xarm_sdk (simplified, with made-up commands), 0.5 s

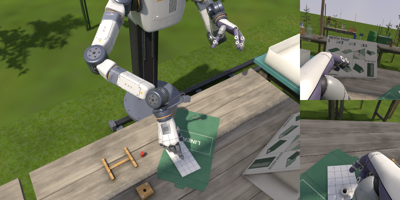R 745 -328 63, 24 35 -90, 83 -56 0, 44, tips 15 6 125, 16 86 126, 6 44 74, -10 40 66, -21 39 59. L 508 67 246, 54 -64 -54, -84 -41 -36, 96, tips 15 12 123, 21 -106 124, 4 -106 125, -13 -107 122, -28 -104 102. Base. Camera 1143 -701 923, -58 34 -74, 52 86 -1
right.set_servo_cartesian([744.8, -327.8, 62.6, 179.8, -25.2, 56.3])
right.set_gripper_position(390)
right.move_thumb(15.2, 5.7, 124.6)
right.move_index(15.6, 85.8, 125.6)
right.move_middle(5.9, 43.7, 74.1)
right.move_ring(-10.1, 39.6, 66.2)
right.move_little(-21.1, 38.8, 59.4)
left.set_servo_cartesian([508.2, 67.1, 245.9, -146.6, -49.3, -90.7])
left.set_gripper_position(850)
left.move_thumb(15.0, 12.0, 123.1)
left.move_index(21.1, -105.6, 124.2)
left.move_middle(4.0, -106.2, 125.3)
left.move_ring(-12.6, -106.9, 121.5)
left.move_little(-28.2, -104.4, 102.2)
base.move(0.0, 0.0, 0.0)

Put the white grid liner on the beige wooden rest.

right.set_servo_cartesian([744.4, -327.3, 55.3, 179.8, -25.2, 56.3])
right.set_gripper_position(151)
right.move_thumb(15.5, 20.5, 123.4)
right.move_index(16.2, 71.2, 124.5)
right.move_middle(5.9, 43.7, 73.1)
right.move_ring(-10.2, 40.0, 65.6)
right.move_little(-20.9, 39.3, 58.4)
left.set_servo_cartesian([507.9, 67.3, 246.1, -146.6, -49.3, -90.8])
